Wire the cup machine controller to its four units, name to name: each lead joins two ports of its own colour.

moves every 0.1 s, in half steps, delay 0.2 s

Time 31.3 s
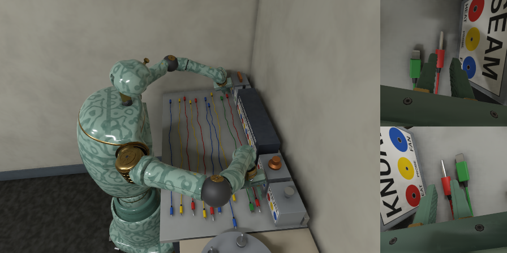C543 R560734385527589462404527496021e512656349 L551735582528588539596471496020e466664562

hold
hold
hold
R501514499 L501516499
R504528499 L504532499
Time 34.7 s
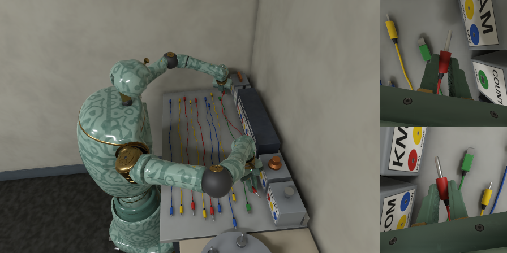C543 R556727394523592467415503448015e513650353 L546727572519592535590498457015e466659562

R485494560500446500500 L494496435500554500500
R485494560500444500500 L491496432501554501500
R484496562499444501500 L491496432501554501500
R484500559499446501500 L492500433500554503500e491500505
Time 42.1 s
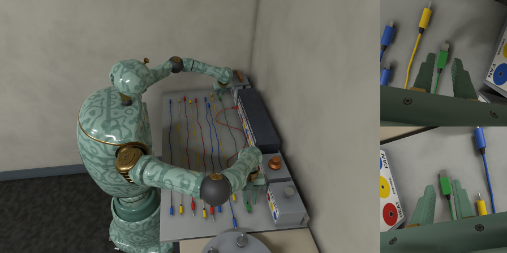C543 R550734381501592461400500497026e511654349 L539735577493592538598500518026e474663555

R497542503 L499542499500502500500
R499528501 L499528499
hold
R499502499 L497502500
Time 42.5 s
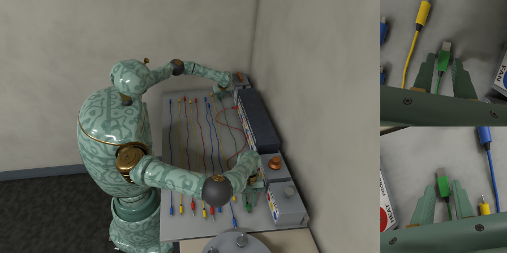C543 R550742381501592461400500497026e513658350 L539743577493592539599501517026e475667554

hold
hold
R499500499500500500474 L499500501500500500474
hold
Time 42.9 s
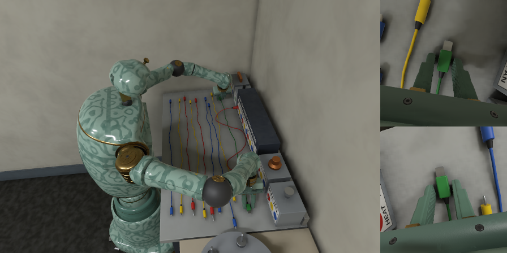C543 R550742381501592461400500497026e513658350 L539743577493592538599500517026e475667554

hold
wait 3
R500474508500494500500 L502486496500510500500e496482504
R499448520500484500500 L503472492500524500500
R502432531500468500500 L505462487500538500500
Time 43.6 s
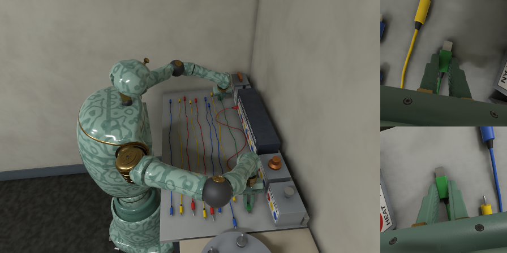C543 R550742381501592461400500496015e512658350 L539743577493592538599500517015e475667554

R503432541500452500500 L505464487500550500500
R505448555500444500500 L506466486500556500500
R505468569500442500500 L508466485499558499500
R505484581500442500500 L509470483500556500500
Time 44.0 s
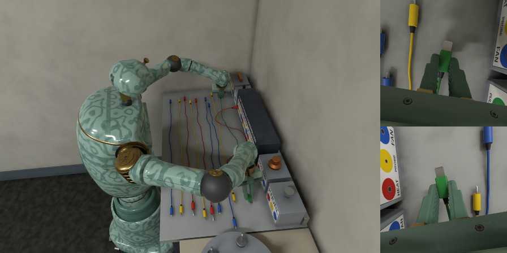C543 R551730387510592463404500474015e512650351 L540737575504592539599500490015e470662559

R504492586500444500500 L509472480500556500500
R501496589500444500500 L511478476500556500500
R501496592501442499500 L511480476500558500500
R501496592503442500500 L512486475500558500500e480498514
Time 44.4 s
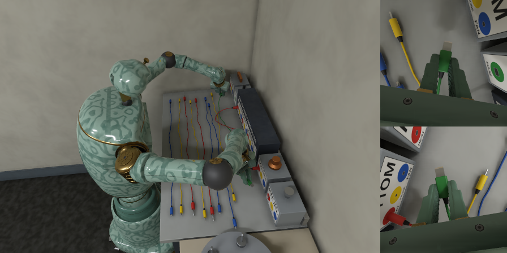C543 R552725404525592470423500436015e514646359 L542730571520592534586500449015e462659565

R501496589501442501500 L512492475500556500500
R501496589500442500500 L515498475500556500500
R501498589501444499500 L516506479500558500500
R507508584501444499500 L516514482499558499500
